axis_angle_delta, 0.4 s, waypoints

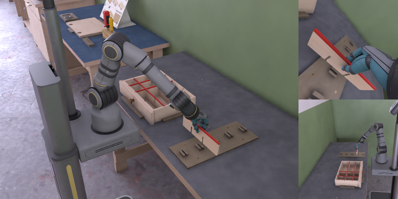R 376 -264 955, 0 -1 -100, 100 0 0, 1, tips 13 32 104, 20 46 106, 6 46 105. Base. Camera -289 -1119 1778, 38 76 -53, 88 -47 -4

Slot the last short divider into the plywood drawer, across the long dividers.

position: 1.2 7.0 4.7; rotation: 0.02 -0.01 1.00 17.0; gripper: 0.0; thumb: 0.2 1.2 -0.5; index: -0.1 -0.7 -0.3; middle: -0.1 -0.5 -0.2
base: 0.0 0.0 0.0
